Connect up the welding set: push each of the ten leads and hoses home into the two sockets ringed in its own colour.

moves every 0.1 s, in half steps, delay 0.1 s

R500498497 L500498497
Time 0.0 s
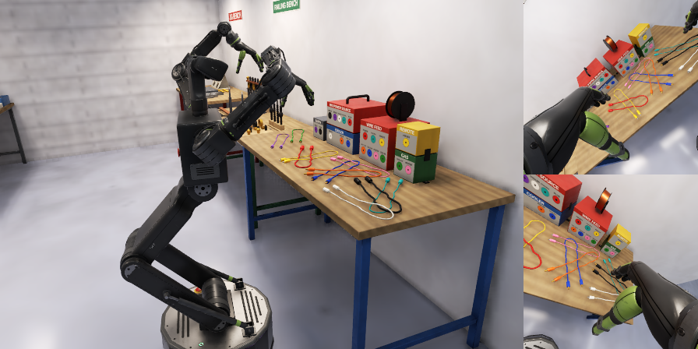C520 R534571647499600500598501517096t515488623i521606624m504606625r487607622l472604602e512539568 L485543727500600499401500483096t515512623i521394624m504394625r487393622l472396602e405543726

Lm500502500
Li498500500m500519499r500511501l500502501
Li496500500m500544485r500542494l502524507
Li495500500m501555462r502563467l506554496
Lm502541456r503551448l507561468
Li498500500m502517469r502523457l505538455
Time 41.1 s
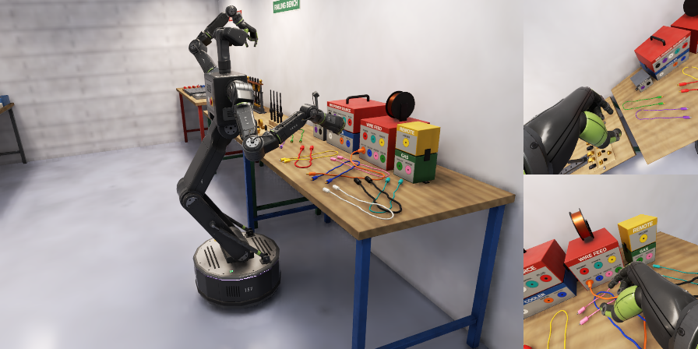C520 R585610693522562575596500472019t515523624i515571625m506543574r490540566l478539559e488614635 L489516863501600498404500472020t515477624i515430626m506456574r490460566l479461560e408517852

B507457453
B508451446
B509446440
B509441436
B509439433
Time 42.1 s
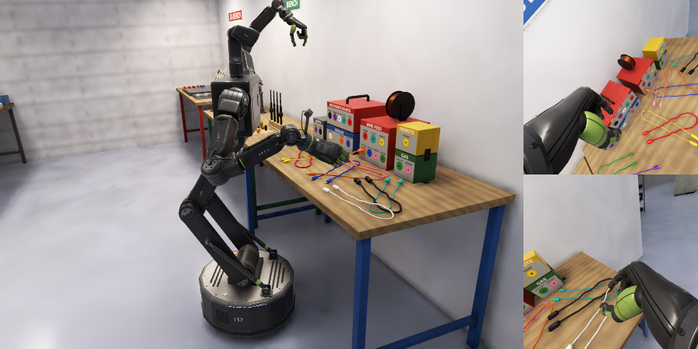C520 R565611579553561559574500433019t515523624i515571625m506543574r490540566l478539559e454614573 L554516773500600499401500517019t515477624i515430626m506456574r490460566l479461560e474517804

B507451446
B507458454
B506466462
B505474471
B503483480
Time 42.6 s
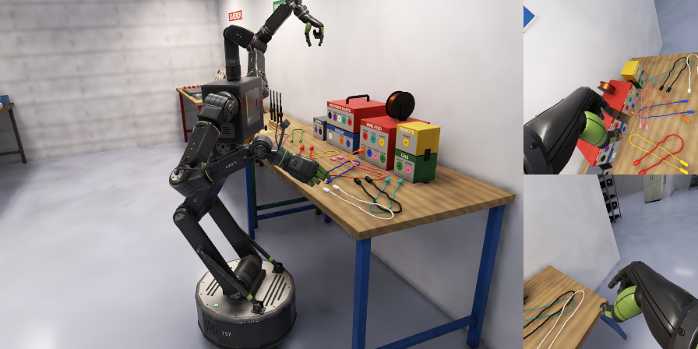C520 R542611539563561548561500421019t515523624i515571625m506543574r490540566l478539559e431614552 L566516732500600500406500534019t515477624i515430626m506456574r490460566l479461560e495517775

B502492490
hold
hold
hold
hold
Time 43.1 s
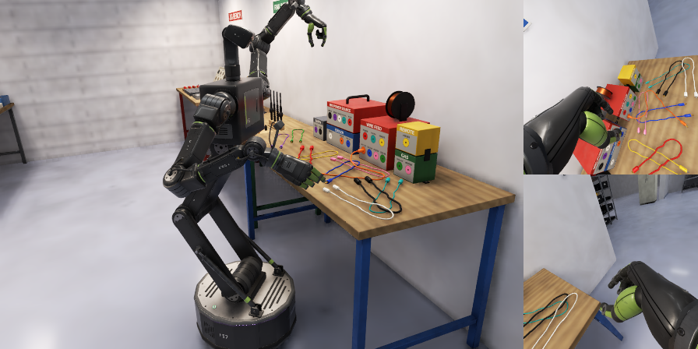C520 R539610535564562546559500419019t515523624i515571625m506543574r490540566l478539559e426614549 L568516728500600499407500537019t515477624i515430626m506456574r490460566l479461560e499517769

hold
hold
hold
hold
hold
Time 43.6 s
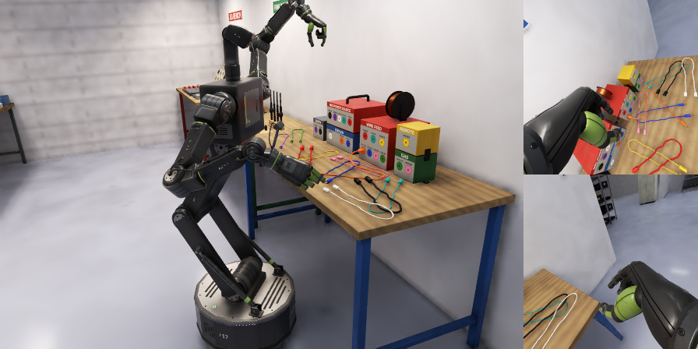C520 R539611535564561546559500419019t515523624i515571625m506543574r490540566l478539559e426614549 L568516727500600499407500537019t515477624i515430626m506456574r490460566l479461560e499517769

hold
L501502506497500500500
L503508512495498504500
L507516520492496504500
L510524527488494506500
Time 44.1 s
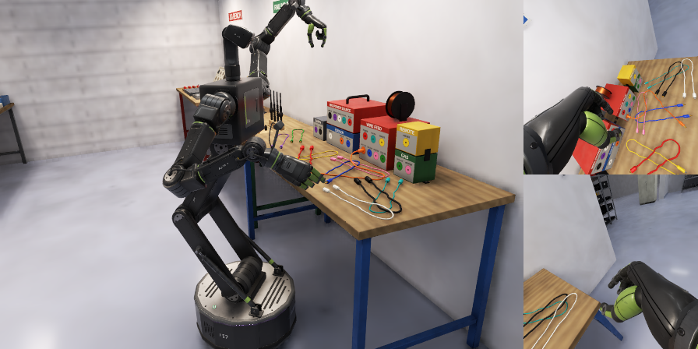C520 R539611535564561546559500419019t515523624i515571625m506543574r490540566l478539559e426614549 L568517729498600496407500536019t515477624i515430626m506456574r490460566l479461560e499518770

L512532531486494509500
L513538532483494510500
L516546532482496511500e527560530
L521554528480496513500e536568529
L526562522478496516500e538568523
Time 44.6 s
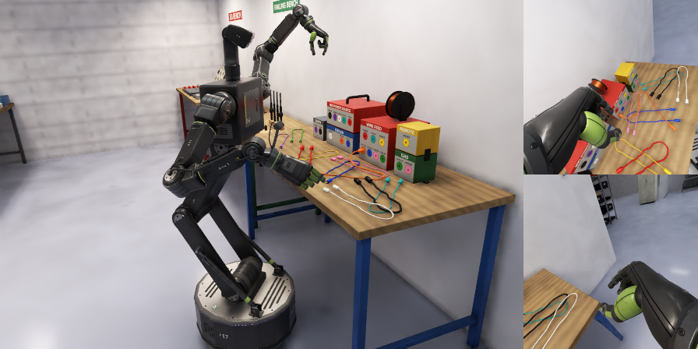C520 R539611535564561546559500419019t515523624i515571625m506543574r490540566l478539559e426614549 L571528737490598481405497532019t515477624i515430626m506456574r490460566l479461560e503530777

L528568513479498519500e544572518
L530574500480502520500e550578512
L533576485482504521500e559580504
L535578469482506521500e565582496
L540582453486510522500e572578483
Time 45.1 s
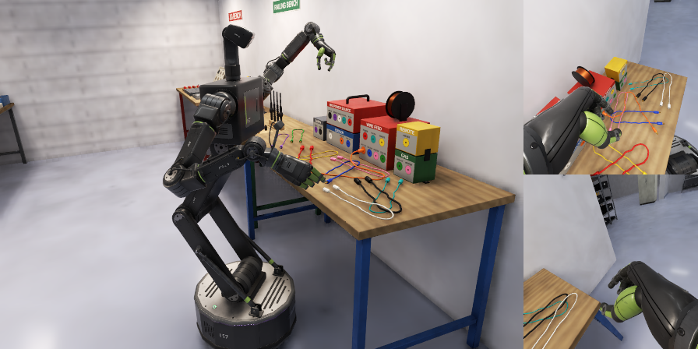C520 R539611535564562546559500419019t515523624i515571625m506543574r490540566l478539559e426614549 L579547737473588462407486534019t515477624i515430626m506456574r490460566l479461560e516550781

L543586435492516521500e579574471
L543600418499522522500e584572460
L542616402507532518500e585564449
L532626397514542511500e575550446
L513628405514554505500e558540451
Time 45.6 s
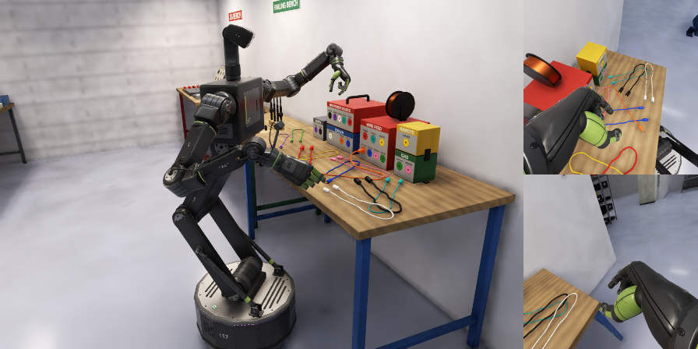C520 R539611535564562546559500419019t515523624i515571625m506543574r490540566l478539559e426614549 L590575716449580470421469553019t515477624i515430626m506456574r490460566l479461560e538570773

L493622418507562500500e543532459
L478614429502568501500e536528462
L465602437493570502500e532522464
L460592443486568505500e528518466
L456584448482564504500e524518468
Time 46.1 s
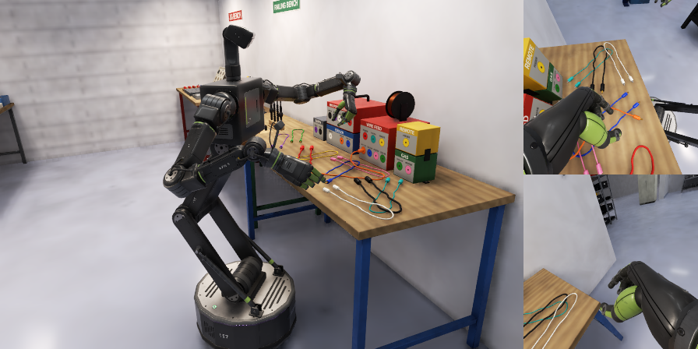C520 R539611535564562546559500419019t515523624i515571625m506543574r490540566l478539559e426614549 L585606696439579507467467588019t515477624i515430626m506456574r490460566l479461560e550579761

L454574454479560505500e523514469
L454566461478554506500e519514471
L455558467480548507500e519510471
L459552472481542506500e516506475
L464546478482538504500e515506476
